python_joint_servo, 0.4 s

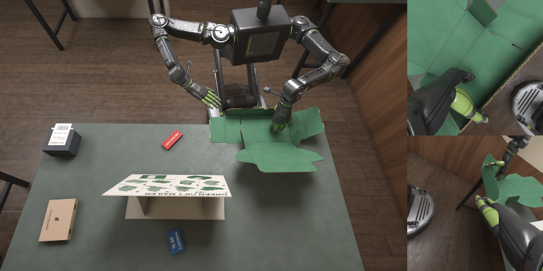R joints 66 111 -76 125 130 -52 -61, 282 -355 790, 4 10 -99, 51 85 11, 30, tips 55 103 75, 27 143 97, 4 153 102, -18 144 97, -40 124 84. L joints 95 12 -87 81 86 -88 45, 471 -16 822, -41 20 -89, -81 37 45, 96, tips 15 9 123, 21 -103 125, 4 -103 125, -13 -105 122, -28 -103 103. Torso joints 228. Base. Camera 991 -486 1763, -45 9 -89, 18 98 1
right.servo_j([1.150, 1.943, -1.320, 2.182, 2.276, -0.909, -1.069])
right.gripper.move(0.030)
right.move_thumb(0.055, 0.103, 0.075)
right.move_index(0.027, 0.143, 0.097)
right.move_middle(0.004, 0.153, 0.102)
right.move_ring(-0.018, 0.144, 0.097)
right.move_little(-0.040, 0.124, 0.084)
left.servo_j([1.655, 0.204, -1.510, 1.410, 1.509, -1.544, 0.777])
left.gripper.move(0.096)
left.move_thumb(0.015, 0.009, 0.123)
left.move_index(0.021, -0.103, 0.125)
left.move_middle(0.004, -0.103, 0.125)
left.move_ring(-0.013, -0.105, 0.122)
left.move_little(-0.028, -0.103, 0.103)
torso.move(0.228)
base.move(0.000, 0.000, 0.000)

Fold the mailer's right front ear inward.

right.servo_j([1.138, 1.906, -1.290, 2.196, 2.245, -0.895, -1.012])
right.move_ring(-0.018, 0.145, 0.097)
left.servo_j([1.638, 0.197, -1.516, 1.386, 1.519, -1.543, 0.753])
left.move_thumb(0.014, 0.006, 0.124)
left.move_index(0.021, -0.104, 0.125)
left.move_middle(0.005, -0.127, 0.120)
